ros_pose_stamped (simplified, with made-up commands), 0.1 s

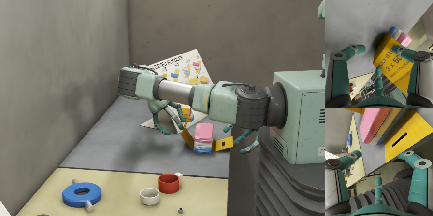R 391 158 49, -17 83 -53, -4 -54 -84, 93, tips 0 -54 147, 47 28 147, -47 27 147. L 494 354 78, -15 -57 -80, 74 -61 30, 70, tips 0 42 145, 37 -22 145, -37 -22 146. Base. Camera -1050 566 674, 94 -10 -32, -10 -99 -1
right_pose: {position: {x: 0.3906, y: 0.1581, z: 0.0486}, orientation: {x: -0.874, y: -0.023, z: 0.082, w: 0.479}}
right_gripper: {position: 0.0928}
right_thumb: {thumb_x: 0.0000, thumb_y: -0.0544, thumb_z: 0.1467}
right_index: {index_x: 0.0468, index_y: 0.0279, index_z: 0.1466}
right_middle: {middle_x: -0.0472, middle_y: 0.0269, middle_z: 0.1467}
left_pose: {position: {x: 0.4935, y: 0.3540, z: 0.0777}, orientation: {x: 0.876, y: 0.366, z: -0.189, w: 0.249}}
left_gripper: {position: 0.0699}
left_thumb: {thumb_x: 0.0000, thumb_y: 0.0423, thumb_z: 0.1453}
left_index: {index_x: 0.0375, index_y: -0.0215, index_z: 0.1455}
left_middle: {middle_x: -0.0375, middle_y: -0.0217, middle_z: 0.1456}
base: {forward: 0.0000, left: 0.0000, turn_left: 0.000}

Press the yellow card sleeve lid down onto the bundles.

right_pose: {position: {x: 0.3919, y: 0.1629, z: 0.0659}, orientation: {x: -0.830, y: -0.070, z: 0.062, w: 0.550}}
right_gripper: {position: 0.0930}
right_thumb: {thumb_x: 0.0000, thumb_y: -0.0546, thumb_z: 0.1467}
right_index: {index_x: 0.0466, index_y: 0.0260, index_z: 0.1466}
right_middle: {middle_x: -0.0467, middle_y: 0.0274, middle_z: 0.1467}
left_pose: {position: {x: 0.4835, y: 0.3151, z: 0.0848}, orientation: {x: 0.859, y: 0.364, z: -0.218, w: 0.285}}
left_gripper: {position: 0.0742}
left_thumb: {thumb_x: 0.0000, thumb_y: 0.0453, thumb_z: 0.1473}
left_index: {index_x: 0.0389, index_y: -0.0226, index_z: 0.1466}
left_middle: {middle_x: -0.0389, middle_y: -0.0228, middle_z: 0.1467}
base: {forward: -0.0001, left: 0.0001, turn_left: 0.000}
